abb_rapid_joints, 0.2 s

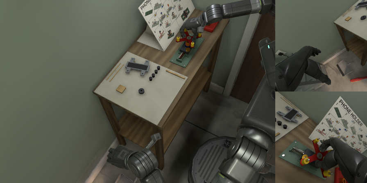R joints 111 68 -106 109 67 -58 47, 532 -319 926, 4 0 -100, 100 4 4, 37, tips 15 20 124, 23 72 125, 7 72 125, -10 42 56, -22 42 51. L joints 16 66 25 122 70 -98 20, 395 428 987, 0 0 -100, -100 0 0, 96, tips 15 12 123, 21 -106 124, 4 -106 125, -13 -107 122, -28 -104 102. Torso joints 226. Base. Camera 114 592 1926, 38 -40 -84, -82 -57 -10
T_ROB_R: MoveAbsJ [111.2,67.8,-105.6,109.3,66.9,-57.6,47.5], vmax, fine, tool0;
T_ROB_R: g_MoveTo 36.8;
T_ROB_R: Set_thumb [15.0,20.1,124.3];
T_ROB_R: Set_index [22.9,72.4,125.4];
T_ROB_R: Set_middle [6.5,71.6,125.1];
T_ROB_R: Set_ring [-10.4,42.2,56.0];
T_ROB_R: Set_little [-22.0,41.7,50.6];
T_ROB_L: MoveAbsJ [15.9,66.2,25.3,121.5,70.0,-97.6,19.6], vmax, fine, tool0;
T_ROB_L: g_MoveTo 96.0;
T_ROB_L: Set_thumb [15.0,12.0,123.1];
T_ROB_L: Set_index [21.1,-105.6,124.2];
T_ROB_L: Set_middle [4.0,-106.2,125.3];
T_ROB_L: Set_ring [-12.6,-106.9,121.5];
T_ROB_L: Set_little [-28.2,-104.4,102.2];
Set_torso [226.1];
Set_base [0.0,0.0,0.0];

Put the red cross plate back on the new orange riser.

T_ROB_R: MoveAbsJ [111.2,67.7,-105.5,109.2,66.9,-57.7,47.6], vmax, fine, tool0;
T_ROB_R: g_MoveTo 21.7;
T_ROB_R: Set_thumb [17.0,38.4,120.4];
T_ROB_R: Set_index [22.2,63.3,123.7];
T_ROB_R: Set_middle [5.5,62.4,122.3];
T_ROB_R: Set_ring [-10.6,42.4,55.8];
T_ROB_R: Set_little [-21.5,41.7,50.9];
Set_base [0.0,-0.2,0.0];
